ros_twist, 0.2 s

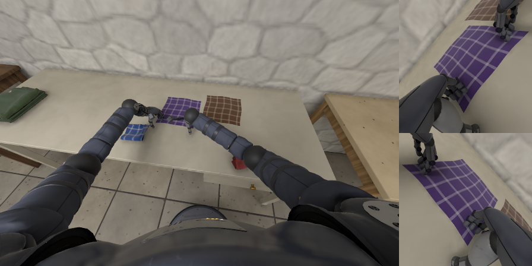R 614 10 817, -5 0 -100, 100 3 -5, 64, tips 15 8 125, 21 87 125, 4 88 125, -12 85 121, -27 84 111. L 672 208 817, -4 3 -100, -83 56 5, 66, tips 15 -7 124, 21 -88 125, 4 -88 125, -13 -87 122, -27 -85 110. Base. Head -5 55. Camera 121 -6 1454, 57 -5 -82, -9 -100 0

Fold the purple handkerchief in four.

right_twist: {linear: {x: -0.082, y: -0.004, z: -0.002}, angular: {x: -0.01, y: 0.00, z: 0.08}}
right_gripper: {position: 0.064}
right_thumb: {thumb_x: 0.001, thumb_y: -0.011, thumb_z: 0.000}
right_index: {index_x: 0.000, index_y: -0.006, index_z: -0.001}
right_middle: {middle_x: 0.000, middle_y: 0.000, middle_z: 0.000}
right_ring: {ring_x: 0.001, ring_y: 0.007, ring_z: 0.000}
right_little: {little_x: -0.002, little_y: 0.006, little_z: 0.000}
left_twist: {linear: {x: -0.094, y: -0.001, z: 0.000}, angular: {x: 0.00, y: 0.00, z: 0.07}}
left_gripper: {position: 0.065}
left_thumb: {thumb_x: 0.000, thumb_y: 0.000, thumb_z: 0.000}
left_index: {index_x: -0.005, index_y: 0.003, index_z: 0.000}
left_middle: {middle_x: -0.001, middle_y: 0.007, middle_z: 0.001}
left_ring: {ring_x: 0.000, ring_y: 0.000, ring_z: 0.000}
left_little: {little_x: 0.000, little_y: 0.000, little_z: 0.000}
cmd_vel: {linear: {x: 0.000, y: 0.000}, angular: {z: 0.00}}
head: {pan: 0.00, tilt: 0.00}
